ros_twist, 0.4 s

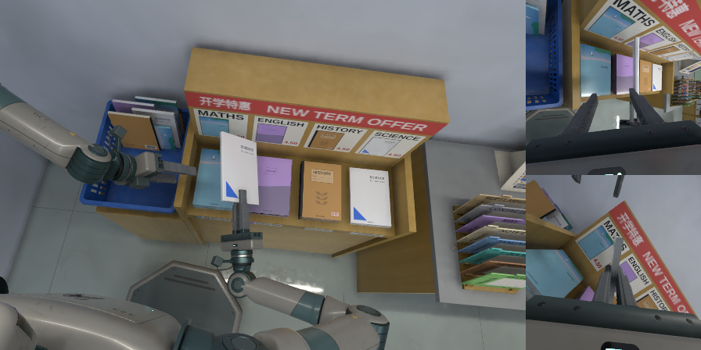R 468 -163 300, 96 26 9, 11 -67 73, 12. L 462 5 377, 31 -56 -77, 24 -73 64, 70. Base. Camera 194 -207 1248, 35 -1 -94, 21 -97 9

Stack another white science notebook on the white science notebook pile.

right_twist: {linear: {x: 0.043, y: -0.285, z: -0.036}, angular: {x: -0.45, y: 0.10, z: -0.05}}
right_gripper: {position: 0.000}
left_twist: {linear: {x: 0.154, y: 0.220, z: -0.071}, angular: {x: 0.24, y: 0.22, z: 1.11}}
left_gripper: {position: 0.070}
cmd_vel: {linear: {x: 0.000, y: 0.000}, angular: {z: 0.000}}
